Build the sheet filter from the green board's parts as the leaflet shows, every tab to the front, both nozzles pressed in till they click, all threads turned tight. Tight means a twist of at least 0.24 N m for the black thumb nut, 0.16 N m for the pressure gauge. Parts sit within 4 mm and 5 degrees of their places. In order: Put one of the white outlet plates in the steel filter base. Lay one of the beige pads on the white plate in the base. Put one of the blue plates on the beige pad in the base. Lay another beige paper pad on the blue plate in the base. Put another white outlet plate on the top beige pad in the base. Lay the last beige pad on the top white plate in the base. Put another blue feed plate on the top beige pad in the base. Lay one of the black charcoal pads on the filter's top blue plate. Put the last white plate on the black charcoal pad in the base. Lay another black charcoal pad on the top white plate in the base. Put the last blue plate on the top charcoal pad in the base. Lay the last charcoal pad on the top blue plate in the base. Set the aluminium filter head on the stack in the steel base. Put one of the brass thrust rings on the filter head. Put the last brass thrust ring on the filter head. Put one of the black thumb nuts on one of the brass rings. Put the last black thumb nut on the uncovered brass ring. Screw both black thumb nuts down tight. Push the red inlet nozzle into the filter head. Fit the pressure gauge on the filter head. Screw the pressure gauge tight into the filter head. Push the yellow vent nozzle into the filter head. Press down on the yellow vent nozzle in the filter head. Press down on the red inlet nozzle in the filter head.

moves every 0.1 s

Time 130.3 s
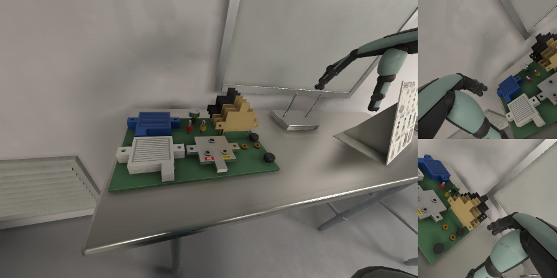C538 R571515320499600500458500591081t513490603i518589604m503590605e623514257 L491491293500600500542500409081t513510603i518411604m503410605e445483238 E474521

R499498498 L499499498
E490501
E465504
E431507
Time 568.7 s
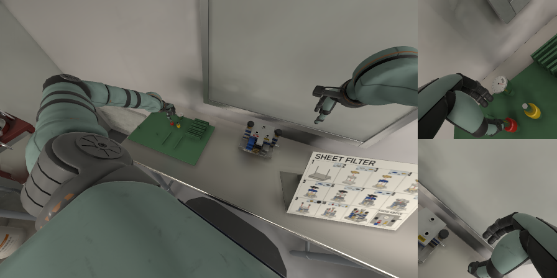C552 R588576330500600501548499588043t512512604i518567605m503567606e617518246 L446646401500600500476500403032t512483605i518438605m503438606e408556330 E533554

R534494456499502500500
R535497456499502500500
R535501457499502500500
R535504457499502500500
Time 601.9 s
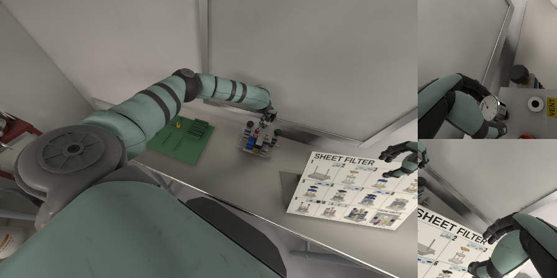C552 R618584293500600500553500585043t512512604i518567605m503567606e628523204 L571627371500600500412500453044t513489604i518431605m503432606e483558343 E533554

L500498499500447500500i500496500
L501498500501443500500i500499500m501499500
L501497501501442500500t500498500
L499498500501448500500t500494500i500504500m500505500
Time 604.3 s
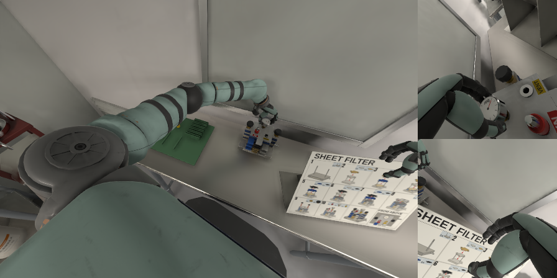C552 R618584293500600500553500585043t512512604i518567605m503567606e627523203 L571627372499600501400499493039t513486604i518434605m503435605e484567340 E533554

L498498499500463500500t500502500i500498500m500497500
L498498499500459499500t500506500i500495500m500495500
L499499498499455499500t500506500i500495500m500494500e507489500
L500499499499449500500i500496500m500497500
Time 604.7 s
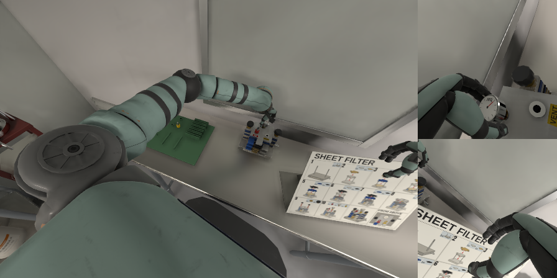C552 R618584293500600500553500585043t512512604i518567605m503567606e627523203 L571627371499600499425499434049t513491604i518429605m503429605e483559343 E533554

L500498500500444500500i500499500
L500497500501442500500
L500497499502446500500t499494500i500504500m500504500
L500498498501455500500i500505500m500505500
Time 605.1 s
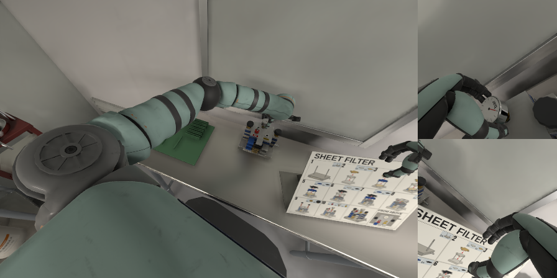C552 R618584293500600500553500585043t512512604i518567605m503567606e627523204 L571626372501600500496500400047t513490604i518430605m503431605e497560335 E533554

L499499499500468501500i500505500m500505500
L498499499500483501500t500496500i500505500m500505500
Lt500501500i500505500m500505500
Li500505500m500505500
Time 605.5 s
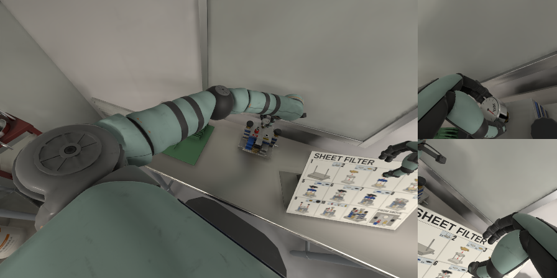C552 R618584293500600500553500585043t512512604i518567605m503567606e627523204 L571626372500600500518500402039t512487605i518436606m503436605e505562328 E533554

L497499499t501500500i500501500m501500500
L497499498500506500500t501493499i500503499m500501499
L498498498500519500500t501486498i499506499m500502499
L498498498500533500500t501484497i499510498m500505498
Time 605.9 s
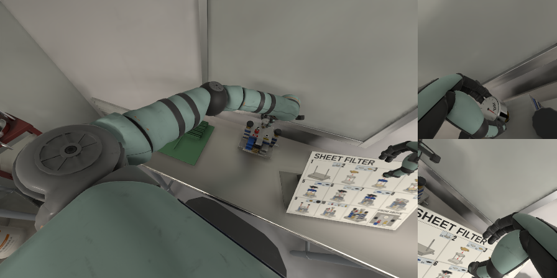C552 R618584293500600500553500585043t512512604i518567605m503567606e627523204 L571626372500600501498501400036t513485604i518436605m503436605e501561332 E533554

L497499499500546500500t500486498e463493526
L497499499499554500500t500486498i500512498m501507499
L497499498499556500500
L497499498499554500500
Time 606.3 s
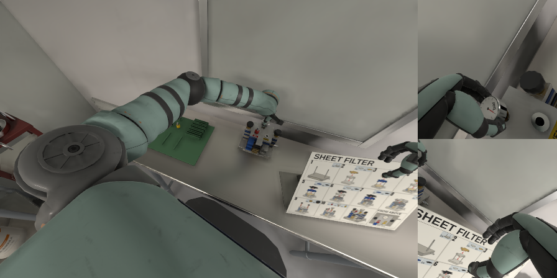C552 R618585293500600500553500585043t512512604i518567605m503567606e627523203 L571627371499600501427499431036t513484604i518436605m504436605e486560341 E533554

L497499499499549499500
L497498499499545499500
L497498499500541500500
L497499500500538499500t500487497
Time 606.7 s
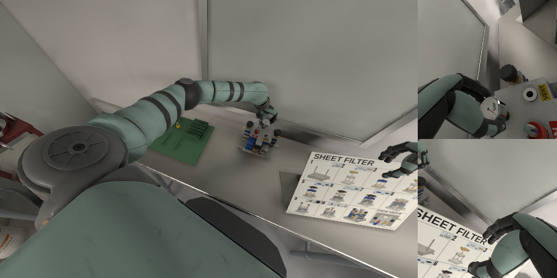C552 R618585293500600500553500585043t512512604i518567605m503567606e627523203 L571627371499600501400499490036t513484605i518436605m504436605e482565341 E533554

L497499499499527499500t500494499i500505499m500503499
L497499498499512499500t499500500i500499500m500499500
L498499499500494500500t500501500m500499500
L498498500500476501500t500501500i500498500m500498500
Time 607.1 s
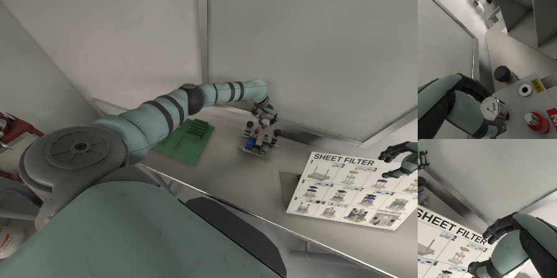C552 R618585293500600500553500585043t512512604i518567605m503567606e627523203 L571627372499600501400499498039t513486605i518434605m504434606e485568339 E533554

L498498499500465500500t501502500i500498500m500498500
L498498498500459499500t500503500i500497500m500497500e495474508
L499499498500456499500t500507500i500494500m500494500e504482502
L500499499499451500500i499494500
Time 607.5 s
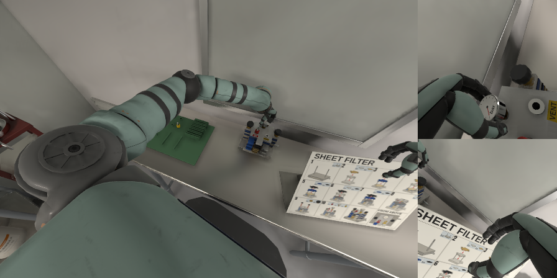C552 R618584293500600500553500585043t512512604i518567605m503567606e628523204 L571627371499600500421499439048t513490605i518430605m504430606e483559343 E533554

L501498500500445499500t500504500i499497500m500497500
L500498500501442500500i499500500
L500497500501444500500t500497500i500503500m500503500
L500497499501452500500t500495500i500505500m500505500
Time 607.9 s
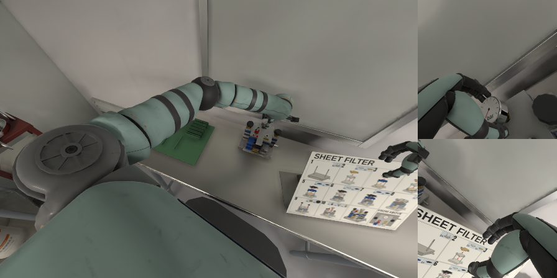C552 R618584293500600500553500585043t512512604i518567605m503567606e627523204 L571627372501600500492500400050t513491605i517429605m504429606e496560336 E533554

L499498498501463501500m500505500
L498499498500479501500t500496500i500505500m500505500
Lt500496500i500505500m500506500
Lt500496500i500505500m500506500
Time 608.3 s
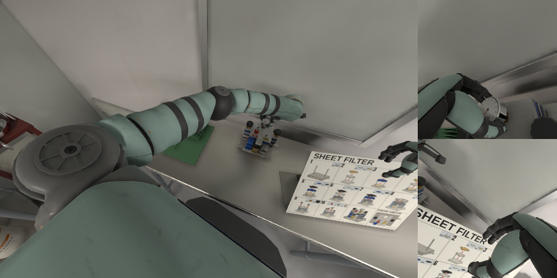C552 R618585293500600500553500585043t512512604i518567605m503567606e627523204 L571627372500600500518500402039t513487605i517435605m504435606e505562328 E533554

L497499499500503500500t500496500i500505500m500501500
L497499498500515500500t500498499i500502499m500501499
L498499498500528500500t500492499i500505499m500503499
L498499499500542500500t500487497i500509498m500506498
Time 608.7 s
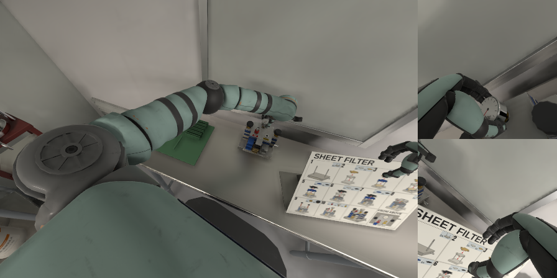C552 R618584293500600500553500585043t512512604i518567605m503567606e627523204 L571627372500600501487501401037t513485604i518436605m503436605e499561333 E533554

L497498498499552500500t500486497i500510498e461494526
L497498498499555500500t500485497i500510498m500507498
L497498498499555500500i499511498
L497498499499551499500t499487498
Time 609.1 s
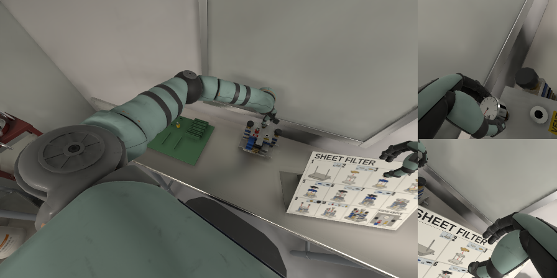C552 R618584293500600500553500585043t512512604i518567605m503567606e627523203 L571627371499600501419499442035t514484604i518436605m503436605e484559342 E533554

L497498499499546499500
L497498499500542500500
L497498500500539500500
L497498500499531499500t500492498i500507499m501504499
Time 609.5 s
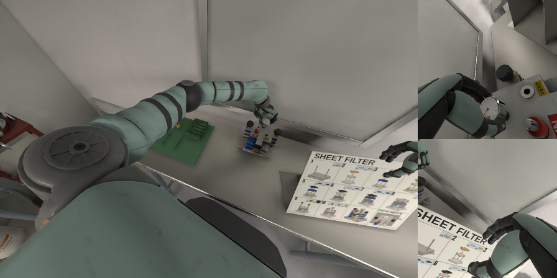C552 R618584293500600500553500585043t512512604i518567605m503567606e627523203 L571626371499600501400499499035t513484604i517436605m503436605e483566341 E533554

L497498499499516499500t500498500i500501500m500501500
L497498499499499500500t500501500i500499500m500499500
L498498499500482500500t500501500i500498500m500498500
L498498499500468500500t500502500i500498500m500498500
